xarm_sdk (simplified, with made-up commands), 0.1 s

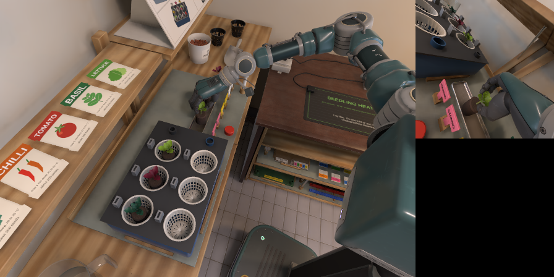R 573 -203 89, 22 13 -97, 60 76 24, 23, tips 15 28 124, 24 65 126, 6 65 125, -10 41 66, -21 39 60. Base. Camera 277 320 731, 26 -53 -81, -87 -50 5
arm.set_servo_cartesian([573.2, -202.8, 89.4, 166.1, 5.3, 140.6])
arm.set_gripper_position(200)
arm.move_thumb(15.0, 27.8, 124.0)
arm.move_index(24.0, 65.5, 125.6)
arm.move_middle(6.1, 65.3, 125.2)
arm.move_ring(-10.0, 40.6, 66.1)
arm.move_little(-21.3, 39.0, 59.6)
base.move(0.0, 0.0, 0.0)

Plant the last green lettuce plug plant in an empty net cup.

arm.set_servo_cartesian([573.3, -202.3, 91.5, 166.2, 5.3, 140.6])
arm.set_gripper_position(184)
arm.move_thumb(15.0, 26.8, 124.0)
arm.move_index(24.0, 64.5, 125.6)
arm.move_middle(6.1, 63.7, 124.3)
arm.move_ring(-10.0, 39.6, 66.1)
arm.move_little(-20.3, 39.0, 59.6)
base.move(-0.2, 0.1, 0.0)
